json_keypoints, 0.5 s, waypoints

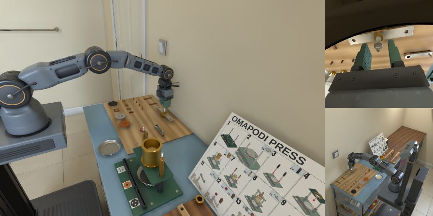R 701 -15 94, 7 0 -100, 0 -100 0, 38. Base. Camera 251 -761 557, 44 75 -49, 88 -48 5
{"arm": {"points": [693.4, -14.5, 213.6, 701.5, 14.6, 93.8, 701.3, -43.8, 93.9]}, "base": [0.0, 0.0, 0.000]}

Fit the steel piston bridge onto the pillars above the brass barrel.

{"arm": {"points": [697.0, -15.0, 165.0, 705.0, 1.2, 45.2, 704.9, -31.2, 45.3]}}
